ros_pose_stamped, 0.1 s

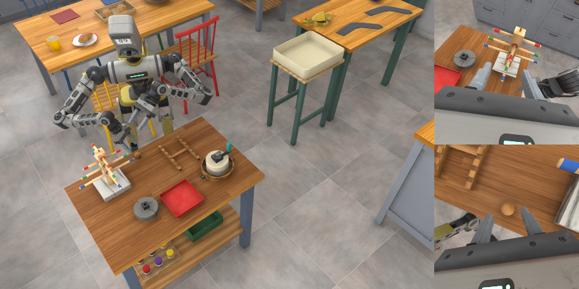R 410 -99 863, 27 42 -87, 84 -54 0, 56. L 502 -43 1100, 44 -69 -57, -84 -54 0, 60. Base. Camera 1860 61 2349, -66 14 -73, 24 97 -3
right_pose: {position: {x: 0.4096, y: -0.0989, z: 0.8626}, orientation: {x: -0.849, y: -0.461, z: -0.226, w: 0.124}}
right_gripper: {position: 0.0558}
left_pose: {position: {x: 0.5015, y: -0.0434, z: 1.0998}, orientation: {x: 0.777, y: -0.426, z: 0.408, w: 0.221}}
left_gripper: {position: 0.0602}
base: {forward: 0.0000, left: 0.0000, turn_left: 0.000}

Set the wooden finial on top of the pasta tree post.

right_pose: {position: {x: 0.4129, y: -0.0923, z: 0.8461}, orientation: {x: -0.849, y: -0.461, z: -0.226, w: 0.124}}
left_pose: {position: {x: 0.5016, y: -0.0434, z: 1.0997}, orientation: {x: 0.777, y: -0.426, z: 0.408, w: 0.221}}
